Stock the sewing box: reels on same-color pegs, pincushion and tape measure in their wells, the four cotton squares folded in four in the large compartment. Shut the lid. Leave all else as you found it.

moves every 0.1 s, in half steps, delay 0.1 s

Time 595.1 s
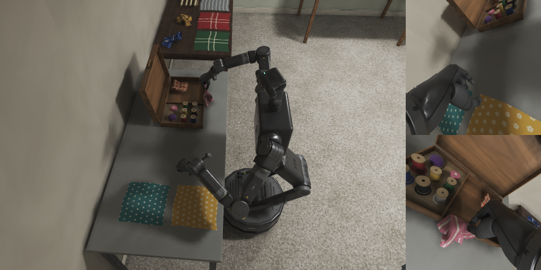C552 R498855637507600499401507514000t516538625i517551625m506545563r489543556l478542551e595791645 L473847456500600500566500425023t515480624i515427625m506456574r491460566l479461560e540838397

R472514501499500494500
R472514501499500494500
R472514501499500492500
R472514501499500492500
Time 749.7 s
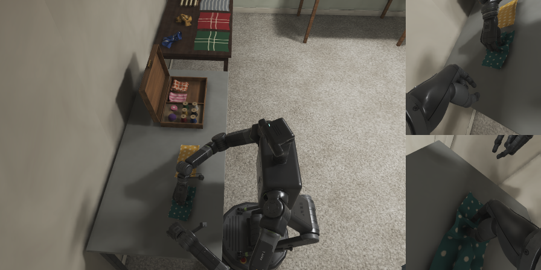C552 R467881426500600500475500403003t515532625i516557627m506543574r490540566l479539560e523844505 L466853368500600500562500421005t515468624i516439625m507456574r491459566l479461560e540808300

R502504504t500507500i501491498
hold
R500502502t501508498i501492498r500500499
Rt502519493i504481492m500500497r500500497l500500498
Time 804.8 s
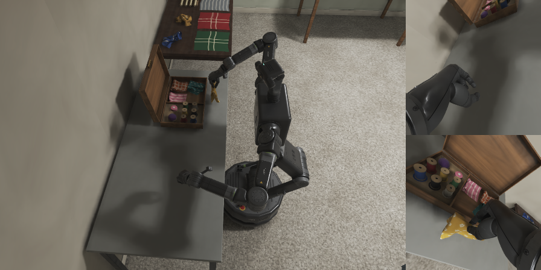C552 R515847634503600500401503514000t515536625i517550625m506545563r490543556l478542551e608772658 L474852441500600500561500421005t515468624i516439625m507456574r491459566l479461560e558803391

hold
hold
hold
hold
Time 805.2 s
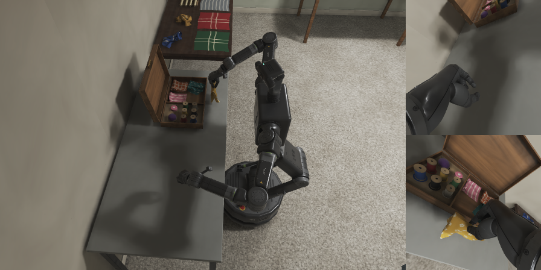C552 R515846634503600500401503514000t515536625i517550625m506545563r490543556l478542551e608772658 L474852441500600500561500421005t515468624i516439625m507456574r491459566l479461560e558803391

hold
hold
hold
hold
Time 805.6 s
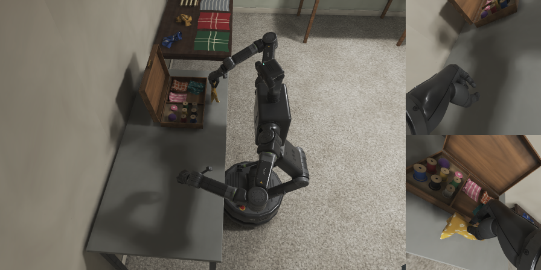C552 R515846634503600500401503514000t515536625i517550625m506545563r490543556l478542551e608772658 L474852441500600500561500421005t515468624i516439625m507456574r491459566l479461560e558803391

hold
R496502502
R492504503
R484508504
R478512502500500498500
R474516502
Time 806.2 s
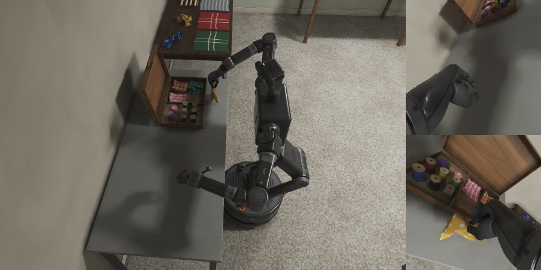C552 R513848634503600500401503514000t515536625i517550625m506545563r490543556l478542551e605775659 L475852441500600500561500421005t515468624i516439625m507456574r491459566l479461560e558803391

R468518505
R466518505500502498500
R466516503
R464512503500500498500
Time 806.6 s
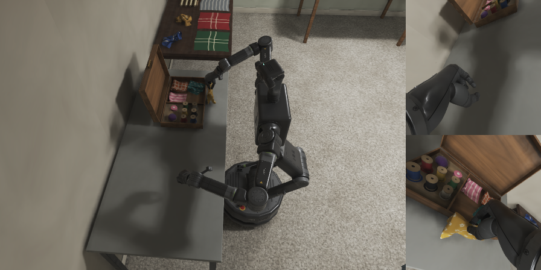C552 R507852635505600499401505515000t515536625i517550625m506545563r490543556l478542551e599784661 L474852441500600500561500421005t515468624i516439625m507456574r491459566l479461560e558803391

R466512503
R466512501500500498500
R466512501500500496500
R464512501499500494500
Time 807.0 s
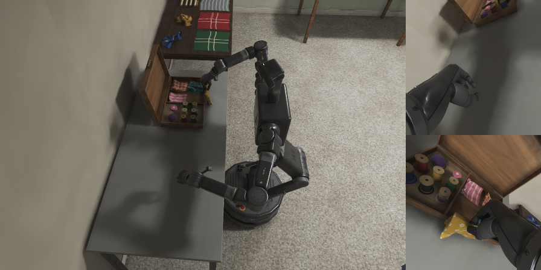C552 R500854636506600499401506514000t515536625i517550625m506545563r490543556l478542551e593794662 L474852441500600500561500421005t515468624i516439625m507456574r491459566l479461560e558803391

R466514503499500494500
R468514503499500494500
R468514503499500494500
R470514501499500494500
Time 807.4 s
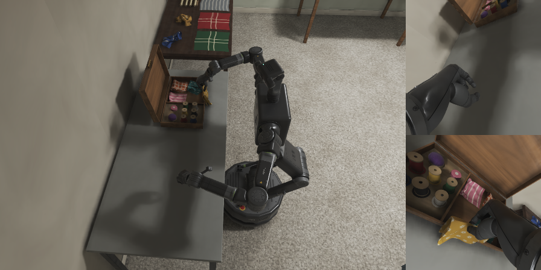C552 R493857636511599498402511514000t515536625i517550625m506545563r490543556l478542551e585805661 L474852441500600500561500421005t515468624i516439625m507456574r491459566l479461560e558803391

R472516501501500492500
R472516501501500492500
R472518501499500492500
R472516503499500492500
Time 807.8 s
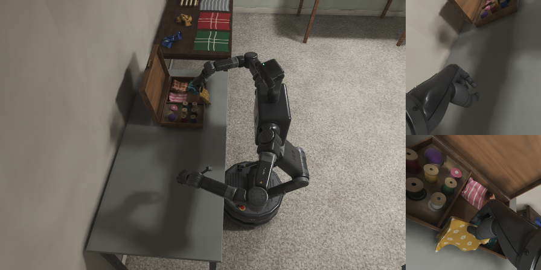C552 R488861637516599498402517514000t515536625i517550625m506545563r490543556l478542551e578812658 L474852441500600500561500421005t515468624i516439625m507456574r491459566l479461560e558803391

R472516503499500490500
R472516503499500492500
R472518503499500492500
R472518503499500494500
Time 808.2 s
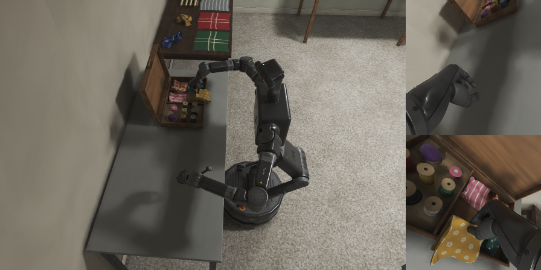C552 R482865637523597497404523514000t515536625i517550625m506545563r490543556l478542551e570818655 L474852441500600500561500421005t515468624i516439625m507456574r491459566l479461560e558803391

R470518501500500496500
R470518501
R468518501
R468518503500500500500
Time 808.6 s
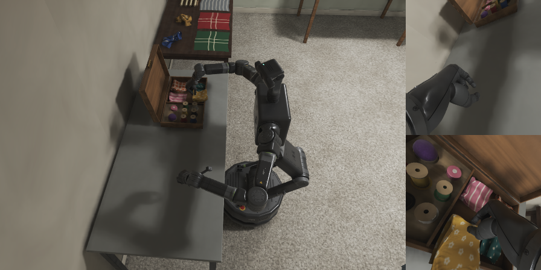C552 R476869638526597496404526514000t515536625i517550625m506545563r490543556l478542551e563821651 L474852441500600500561500421005t515468624i516439625m507456574r491459566l479461560e558803391

R470518503
R472522503
R474522502
R478520502
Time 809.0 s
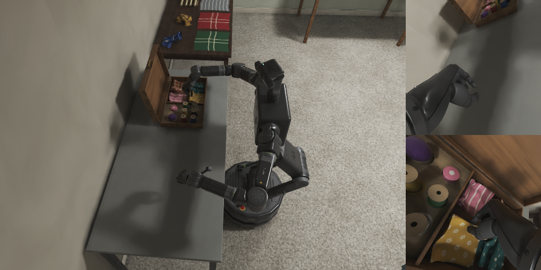C552 R469874638526597496404526514000t515536625i517550625m506545563r490543556l478542551e557824648 L474852441500600500561500421005t515468624i516439625m507456574r491459566l479461560e558803391

R482518502
R490512501
R494506501
hold
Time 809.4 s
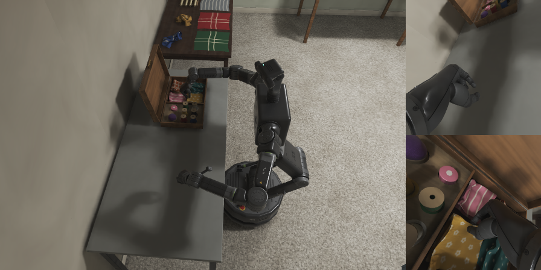C552 R466877638526597496404526514000t515536625i517550625m506545563r490543556l478542551e555825646 L474852441500600500561500421005t515468624i516439625m507456574r491459566l479461560e558803391

R500500500
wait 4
R504498500
hold
hold
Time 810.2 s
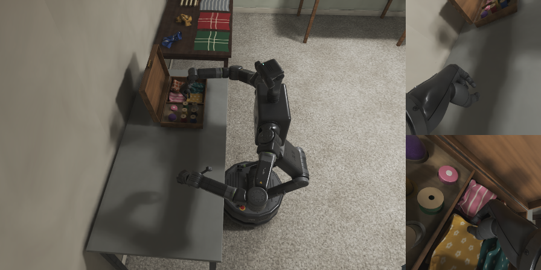C552 R466877638526597496404526514000t515536625i517550625m506545563r490543556l478542551e555826646 L474852441500600500561500421005t515468624i516439625m507456574r491459566l479461560e558803391

R502498502
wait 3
R502498500
R504498500
R506500499
R508500499
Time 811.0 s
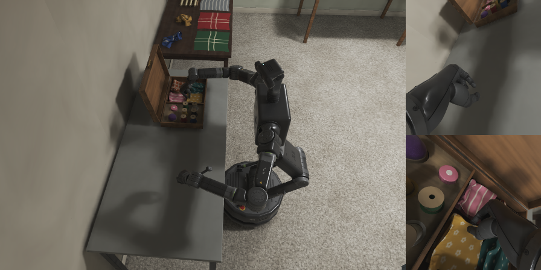C552 R466877638526597496404526514000t515536625i517550625m506545563r490543556l478542551e555826646 L474852441500600500561500421005t515468624i516439625m507456574r491459566l479461560e558803391

hold
R504498500
hold
hold
R502498502
